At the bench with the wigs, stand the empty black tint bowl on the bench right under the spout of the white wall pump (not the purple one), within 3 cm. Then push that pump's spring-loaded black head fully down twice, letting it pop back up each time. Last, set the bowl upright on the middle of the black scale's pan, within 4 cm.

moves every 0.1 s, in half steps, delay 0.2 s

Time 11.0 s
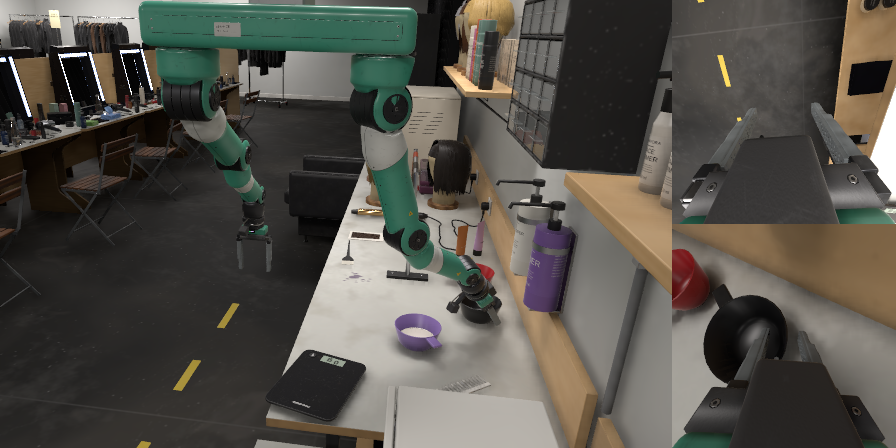C520 R620688579550576542535526410042e545606528 L442682636500600500599500485080e435578594

R489466492
R480428483501500496500
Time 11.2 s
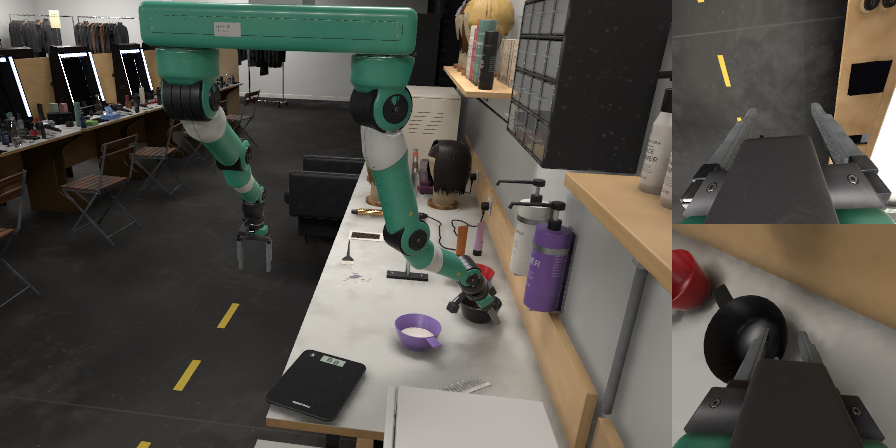C520 R620688579550576542535527410042e545606528 L442682636500600500599500485080e435578594

R475392478502502486500
R476368481503502474500
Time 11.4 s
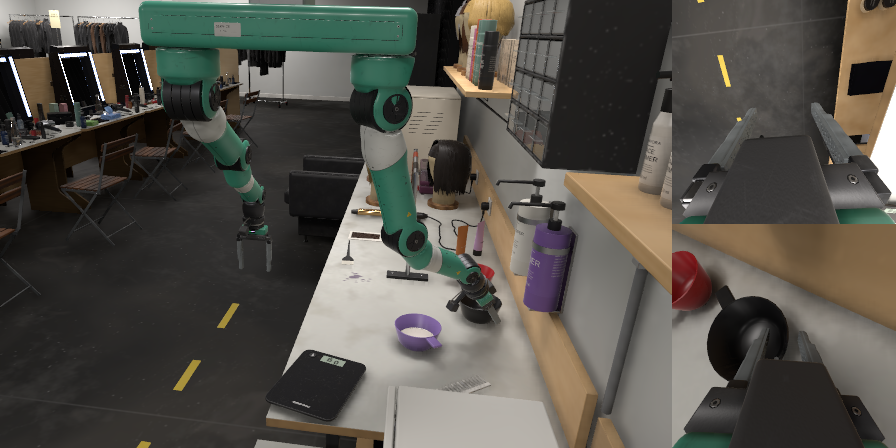C520 R619685578550576542535527410042e543606528 L442682636500600500599500485080e435578594

R482354485505504462500
R487348490506504454500
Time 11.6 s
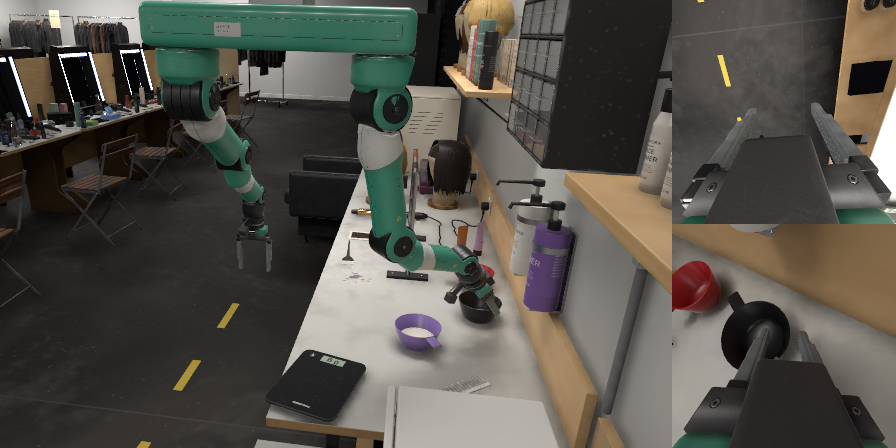C520 R617676576553574542536526410042e536608524 L442682636500600500599500485080e435578594

R491344495507504450500
R492340497504504452500
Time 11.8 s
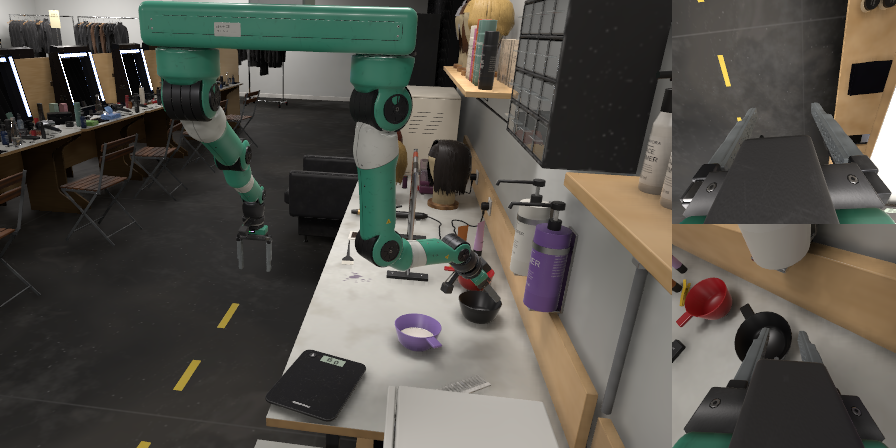C520 R615664575560568542538523410042e528609520 L442682636500600500599500485080e435578594

R492338499506504454500
R492338499506504456500
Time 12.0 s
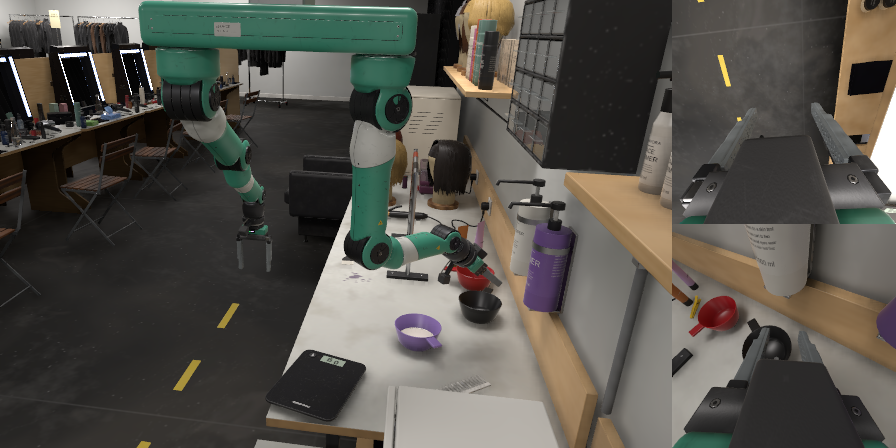C520 R614652575569558542540519410042e522609516 L442682636500600500599500485080e435578594

R490340499505504460500
R490340501505504462500
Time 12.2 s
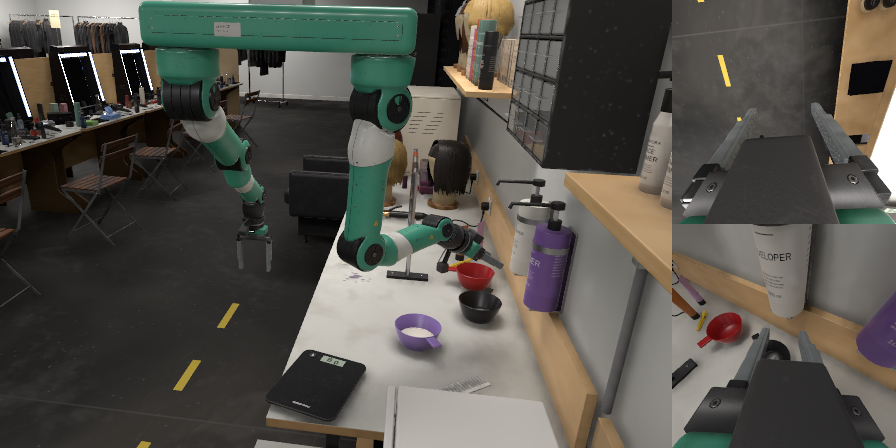C520 R614639574576549542541515410042e518609513 L442682636500600500599500485080e435578594

R490340501505504466500
R492340501504502468500
